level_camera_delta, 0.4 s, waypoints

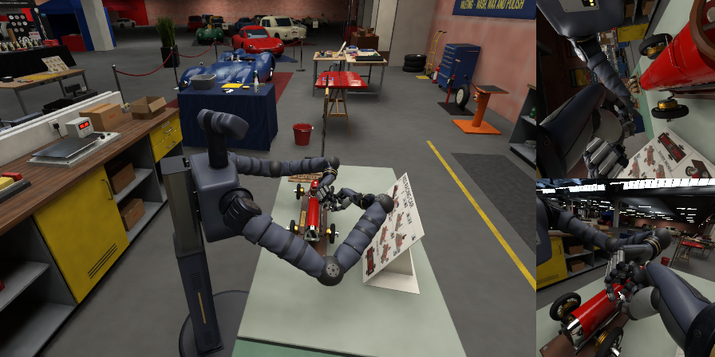R 248 708 1009, -61 76 24, -13 -39 91, 5, tips 16 31 125, 16 58 126, 7 44 68, -10 41 60, -21 40 55. L 241 715 1014, 34 51 -79, 88 12 46, 11, tips 15 -29 124, 15 -65 126, 7 -44 74, -10 -40 66, -22 -39 60. Base. Camera 892, -1 49 87, 100 3 0

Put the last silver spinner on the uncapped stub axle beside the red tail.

R500500500500501499495t501506499i501494499m500500500r500500500l500500500 L500500500500499501493t500496500i501507500m500500500r500500500l500500499
